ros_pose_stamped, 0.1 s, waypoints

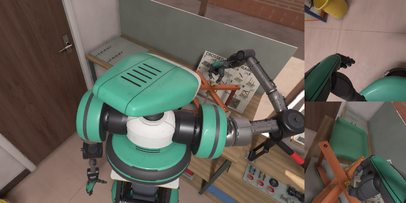R 435 -299 1181, -7 -5 -100, 76 65 -8, 17, tips 15 25 124, 15 70 125, 6 44 74, -10 41 66, -21 39 59. L -5 332 445, 5 -47 -88, 40 -80 45, 96, tips 15 12 123, 21 -106 124, 4 -106 125, -13 -107 122, -28 -104 102. Base. Camera -362 -20 1829, 66 4 -75, 13 -99 6
right_pose: {position: {x: 0.4348, y: -0.2993, z: 1.1807}, orientation: {x: -0.418, y: -0.907, z: 0.035, w: 0.021}}
right_gripper: {position: 0.0173}
right_thumb: {thumb_x: 0.0150, thumb_y: 0.0247, thumb_z: 0.1245}
right_index: {index_x: 0.0155, index_y: 0.0703, index_z: 0.1254}
right_middle: {middle_x: 0.0064, middle_y: 0.0437, middle_z: 0.0743}
right_ring: {ring_x: -0.0097, ring_y: 0.0406, ring_z: 0.0658}
right_little: {little_x: -0.0211, little_y: 0.0392, little_z: 0.0593}
left_pose: {position: {x: -0.0050, y: 0.3320, z: 0.4450}, orientation: {x: 0.948, y: 0.205, z: -0.025, w: 0.242}}
left_gripper: {position: 0.0960}
left_thumb: {thumb_x: 0.0151, thumb_y: 0.0120, thumb_z: 0.1231}
left_index: {index_x: 0.0211, index_y: -0.1057, index_z: 0.1242}
left_middle: {middle_x: 0.0040, middle_y: -0.1062, middle_z: 0.1253}
left_ring: {ring_x: -0.0125, ring_y: -0.1069, ring_z: 0.1215}
left_little: {little_x: -0.0281, little_y: -0.1044, little_z: 0.1022}
base: {forward: 0.0000, left: 0.0000, turn_left: 0.000}

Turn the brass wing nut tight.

right_pose: {position: {x: 0.4350, y: -0.2988, z: 1.1802}, orientation: {x: -0.319, y: -0.947, z: 0.034, w: 0.015}}
right_gripper: {position: 0.0093}
right_thumb: {thumb_x: 0.0160, thumb_y: 0.0361, thumb_z: 0.1217}
right_index: {index_x: 0.0164, index_y: 0.0582, index_z: 0.1226}
right_middle: {middle_x: 0.0064, middle_y: 0.0437, middle_z: 0.0723}
right_ring: {ring_x: -0.0097, ring_y: 0.0406, ring_z: 0.0638}
right_little: {little_x: -0.0211, little_y: 0.0392, little_z: 0.0583}
left_pose: {position: {x: -0.0046, y: 0.3319, z: 0.4451}, orientation: {x: 0.948, y: 0.204, z: -0.024, w: 0.243}}
base: {forward: -0.0001, left: -0.0003, turn_left: 0.000}
